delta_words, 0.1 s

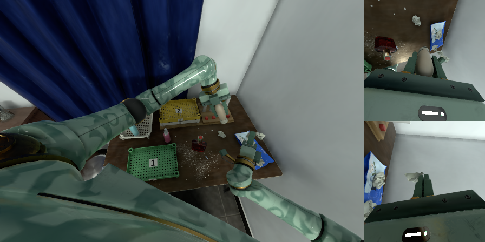R 303 451 269, 49 -7 87, -28 -96 8, 2. L 173 404 355, 46 86 -22, 87 -48 -6, 35. Base. Head 24 53. Camera 637, 0 79 61, 100 0 0

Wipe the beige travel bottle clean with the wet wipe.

R right 42 down 34 near 8 tipaway 5 cw 4 tipleft 4 open 1 L right 9 down 62 near 14 tipaway 9 cw 6 tipleft 10 close 4 B500500500
